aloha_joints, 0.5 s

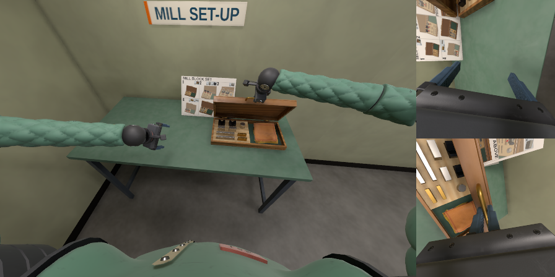R joints 86 50 -91 108 53 -72 -22, 870 -232 1150, 58 -4 -81, 81 -5 58, 10. L joints 96 69 -123 134 24 -46 -15, 646 270 1039, 66 -25 -71, -66 25 -71, 108. Torso joints 829. Base. Head 3 47. Camera 143 5 1587, 67 4 -74, 5 -100 0
[1.677, 1.204, -2.154, 2.343, 0.418, -0.796, -0.266, 0.98, 1.508, 0.868, -1.591, 1.889, 0.928, -1.249, -0.376, 0.09, 0.829, 0.000, 0.000, 0.000, 0.054, 0.821]

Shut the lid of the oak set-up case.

[1.679, 1.204, -2.154, 2.344, 0.422, -0.796, -0.268, 0.98, 1.464, 0.917, -1.622, 2.021, 0.789, -1.244, -0.250, 0.06, 0.827, 0.000, 0.000, 0.000, 0.057, 0.818]
